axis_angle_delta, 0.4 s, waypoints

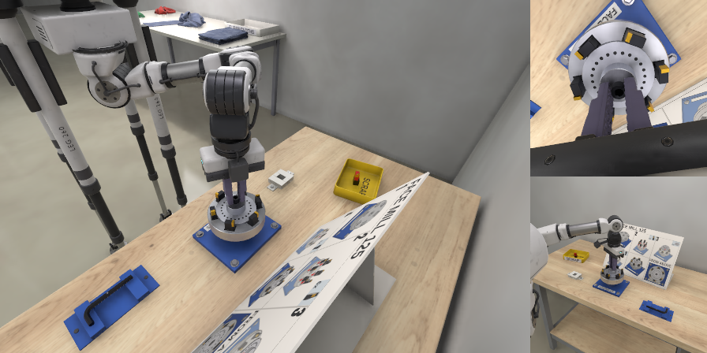R 747 5 943, 0 0 -100, 42 91 0, 15. Base. Camera 1058 -245 1329, -52 57 -64, 72 69 2

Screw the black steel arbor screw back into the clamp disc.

position: -0.1 -0.1 -0.1; gripper: 2.5
base: 0.0 0.0 0.0
